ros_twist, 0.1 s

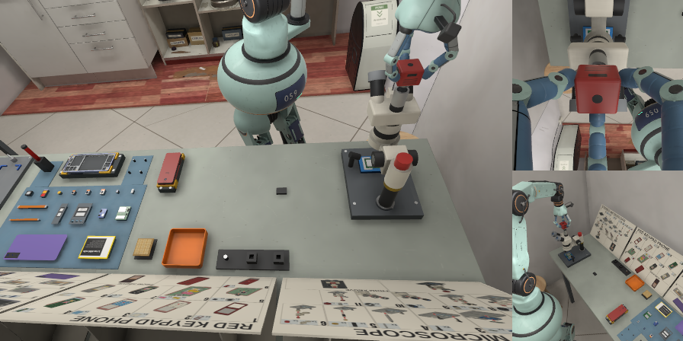R 484 -77 1158, 1 0 -100, -96 -27 -1, 42, tips 0 -31 146, 26 16 146, -23 13 146. Base. Camera 682 -597 1514, -52 33 -79, 67 74 -13

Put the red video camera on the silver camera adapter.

twist: {linear: {x: 0.004, y: -0.004, z: -0.019}, angular: {x: 0.00, y: 0.00, z: 0.00}}
gripper: {position: 0.028}
thumb: {thumb_x: 0.000, thumb_y: 0.000, thumb_z: 0.000}
index: {index_x: 0.000, index_y: 0.000, index_z: 0.000}
middle: {middle_x: 0.000, middle_y: 0.000, middle_z: 0.000}
cmd_vel: {linear: {x: 0.000, y: 0.000}, angular: {z: 0.00}}
